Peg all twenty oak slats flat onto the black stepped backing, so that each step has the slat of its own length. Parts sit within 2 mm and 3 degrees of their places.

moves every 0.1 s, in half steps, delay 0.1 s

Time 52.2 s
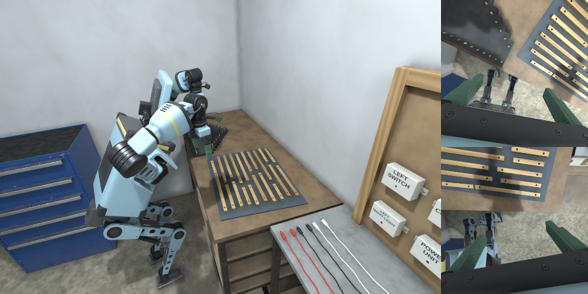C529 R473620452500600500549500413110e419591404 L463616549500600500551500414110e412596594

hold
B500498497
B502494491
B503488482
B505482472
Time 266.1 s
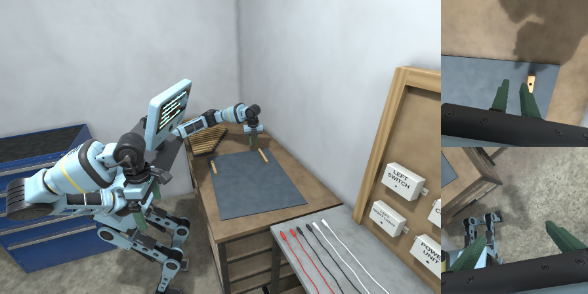C529 R439620372500600500492500400110e368592363 L541673551500600501600500505021e477638587

L546526444498486499500
L530536467498490499500
L516540484
L506526495
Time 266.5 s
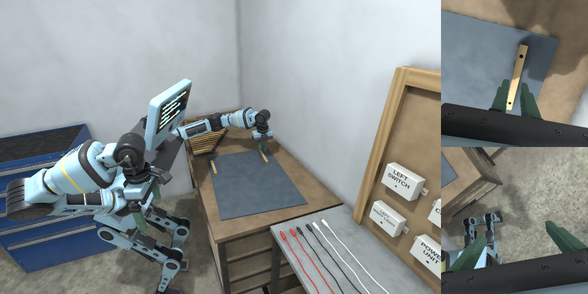C529 R439620372500600500491500400110e368592363 L552678538500600500599500517021e484639572

hold
hold
hold
hold
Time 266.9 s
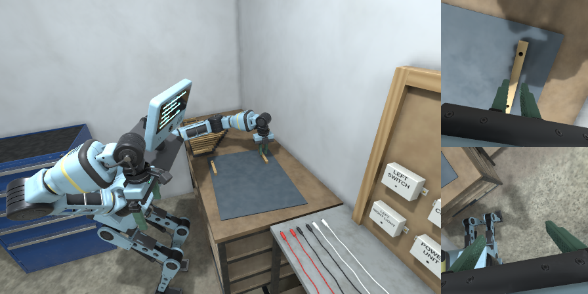C529 R439620372500600500492500400110e368592363 L552681538500600500599500517021e485641572

hold
L498504503502500501500
L497508505
L498514503
L499520502
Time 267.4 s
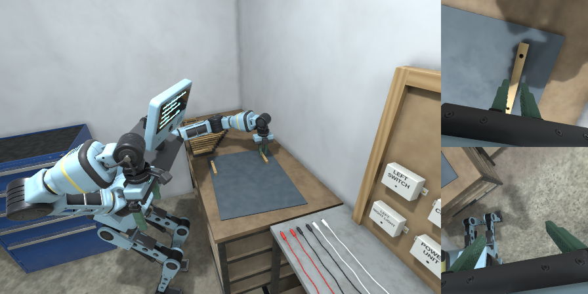C529 R439620372500600500492500400110e368592363 L552682538500600500599500517021e485642572

L500524500
L501522498
L501514498
hold
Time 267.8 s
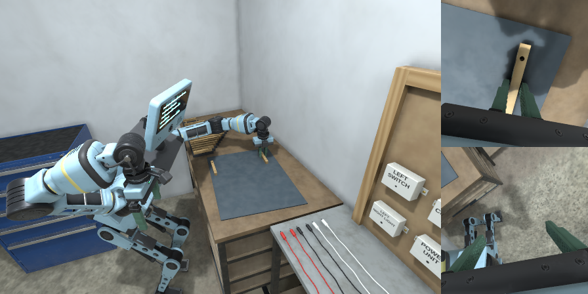C529 R440620372500600500492500400110e368592363 L552687538500600500599500517021e485644573

hold
hold
hold
L500500500500498500479
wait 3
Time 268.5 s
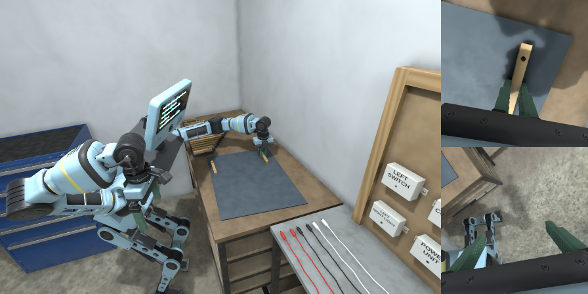C529 R439620372500600500492500400110e368592363 L552687538500600500598500518014e485644573

L500494500
L500470500e496478499
L496446502501502498500
L483436517501506498500
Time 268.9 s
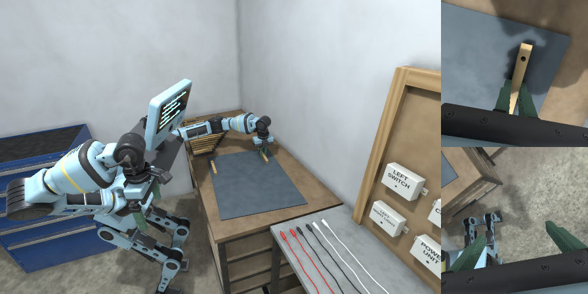C529 R440620372500600500492500400110e368591363 L552683538500600500598500517014e484640573

L468446539500512500500
L450466565499518502500
L434488581499522502500
L427500588502524501500
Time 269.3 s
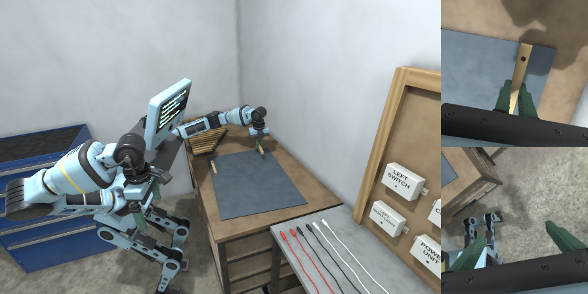C529 R440620372500600500492500400110e368591363 L545673546501600501600499509014e480638582

L427502588502526501500e433508590
L427502588499526502500e426502585
L426502590499526502500e422508578
L427502588501526503500
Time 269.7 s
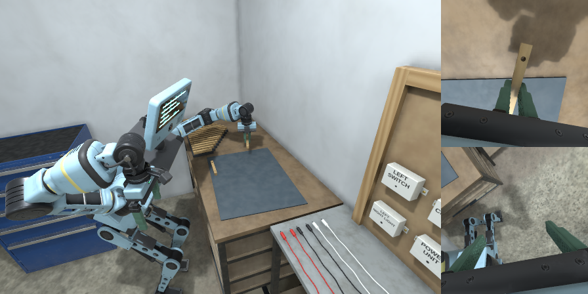C529 R440620372500600500491500400110e368591363 L530673565501600501600499490014e465640602

L427498588502526501500
L427502588501526503500
L427500588499526502500
L427500588500526500500
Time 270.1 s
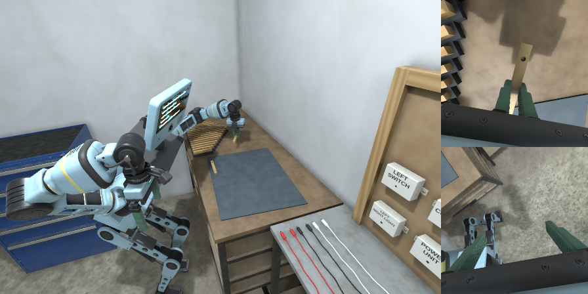C529 R439620372500600500492500400110e368591363 L513674584500600501596500471014e448643615

L427500588500526500500
L428500586501524503500
L428500586501524503500
L430500588500526500500
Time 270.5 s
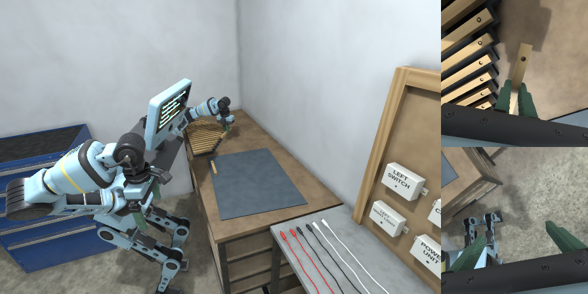C529 R439620372500600500492500400110e368591363 L495674605500600501587500451014e423645624

L427500588500526500500
L427500588500526500500e423512510
L428500586502526501500
L428500586500526500500
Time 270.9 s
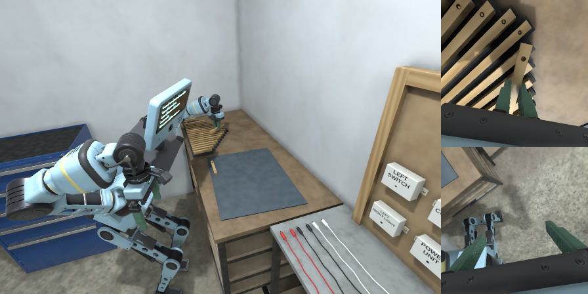C529 R439620372500600500491500400110e368591363 L481674622501600500578500437014e409647626

L428502586500526500500e430490496
L427502588500524500500e432474492
L427500588502526501500e439462490
L428500586502526501500e444456486
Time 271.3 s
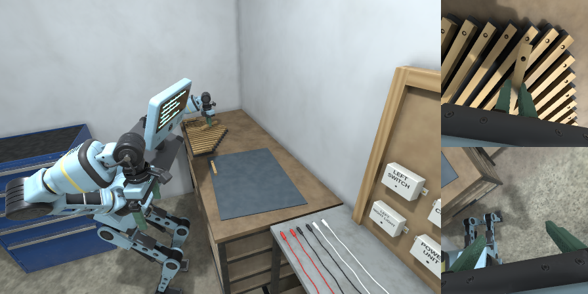C529 R439620372500600500491500400110e367591363 L465674641501600500564499423014e394645625

L431500586500526500500e453450484
L430500588501526498500e461460486
L430498588501526498500e475478490
L427500588502526501500e489490495
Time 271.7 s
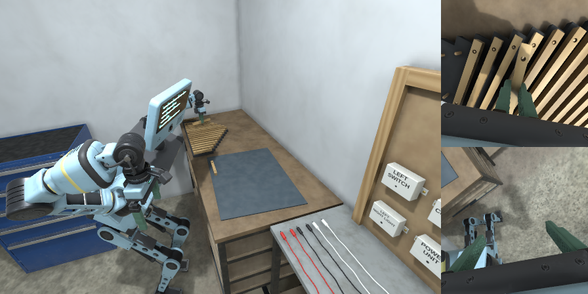C529 R439620372500600500492500400110e368591363 L449674659501600500548500412014e384636622

L429502585502526501500e497498498
L440506573500522500500e503504499
L453512557500516500500
L472518537502510501500
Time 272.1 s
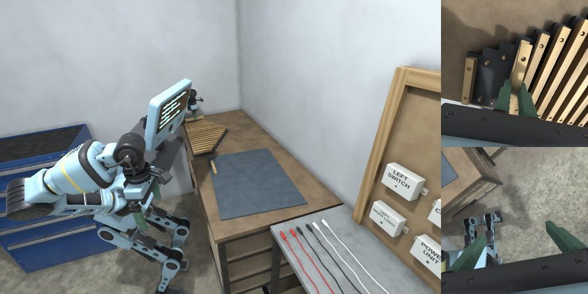C529 R439620372500600500492500400110e368592363 L434674677501600500531499405014e383635622

L488520518502506501500
L495512507
L499504502
hold
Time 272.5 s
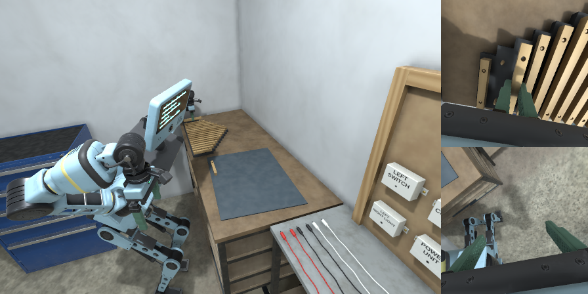C529 R439620372500600500492500400110e368592363 L430677682500600500526500403014e384636622

hold
L501510498
L499518497
L498518499
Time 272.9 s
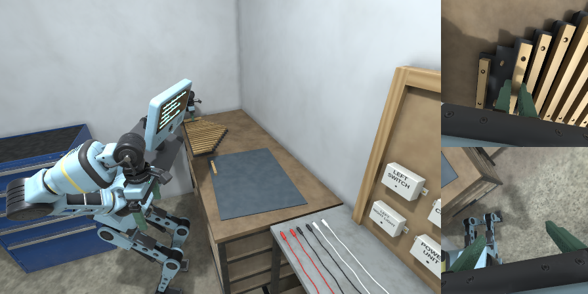C529 R439620372500600500492500400110e368592363 L430679682500600500526500403014e384636622

L500518500
L500522500
L500524500
L500516500
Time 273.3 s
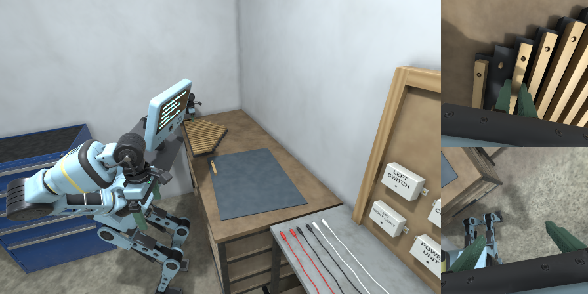C529 R439620372500600500492500400110e368592363 L430683682500600500526500404014e383637622

hold
hold
hold
L500508500500500500510
L500508500500500500507
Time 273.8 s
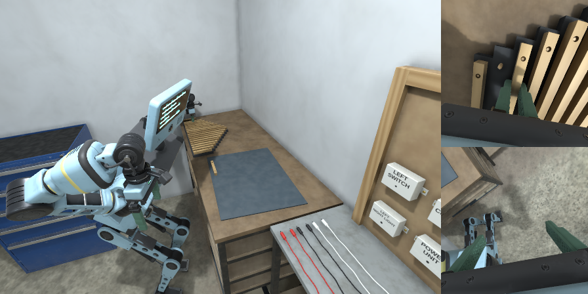C529 R439620372500600500492500400110e368592363 L430684682500600501526500404014e383637622

hold
hold
L502490501
L502462501
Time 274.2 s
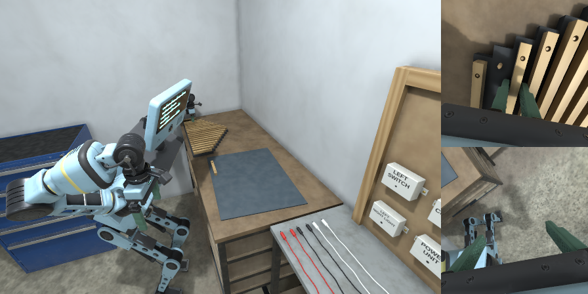C529 R439620372500600500492500400110e368592363 L430684682500600501526500403021e382637622

L504446488500504500500
L508454467500510500500
L514472441500516500500
L521488417500522500500
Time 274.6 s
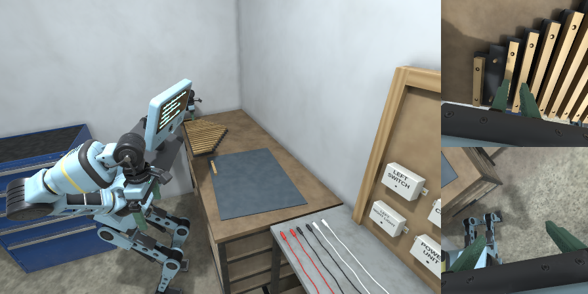C529 R439620372500600500492500400110e368592363 L432674675500600501520501402021e380634620

L528496400500526500500e456480479
L529500394498528499500
L527500394497528501500
L528500396498528499500
